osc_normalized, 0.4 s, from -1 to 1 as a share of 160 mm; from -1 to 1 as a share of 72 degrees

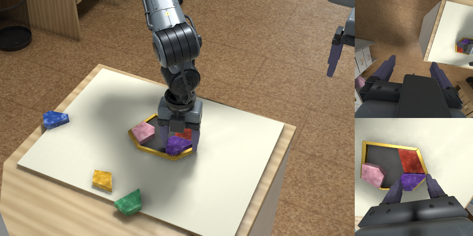R 432 -332 42, 0 0 -100, -27 96 0, 61. L 389 15 340, 0 0 -100, 0 -100 0, 94. Camera 1213 38 955, -65 -31 -69, -44 90 0

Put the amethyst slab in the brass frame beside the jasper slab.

[0.000, 0.008, -0.019, 0.000, 0.001, 0.005, -0.09, 0.000, 0.000, 0.000, 0.000, 0.000, 0.000, -1.00]
